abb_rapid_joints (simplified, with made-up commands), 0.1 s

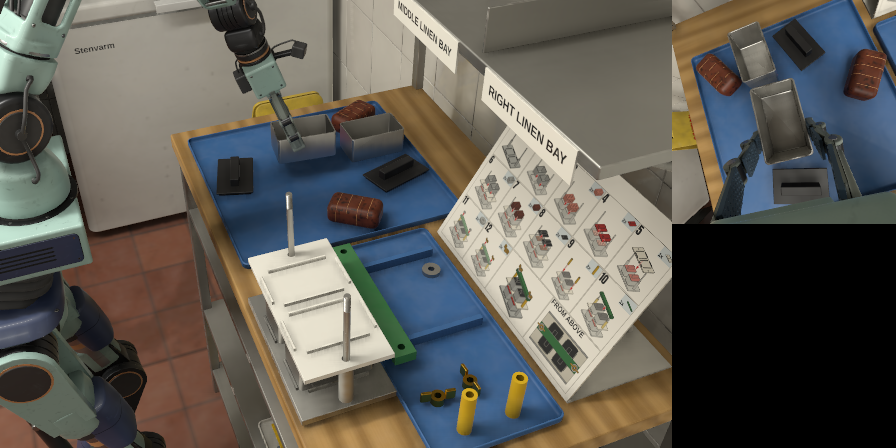R joints -17 29 7 116 -38 21 62, 522 159 100, 34 -3 -94, -10 -100 0, 71. Torso joints 421. Base. Camera 102 -1122 970, 29 72 -64, 93 -37 0
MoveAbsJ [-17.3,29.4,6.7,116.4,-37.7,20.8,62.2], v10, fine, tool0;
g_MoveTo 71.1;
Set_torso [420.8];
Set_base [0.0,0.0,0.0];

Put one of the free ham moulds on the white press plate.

MoveAbsJ [-7.1,22.9,11.9,119.6,-32.8,22.8,51.4], v500, fine, tool0;
g_MoveTo 63.5;
Set_base [-0.1,0.0,0.0];
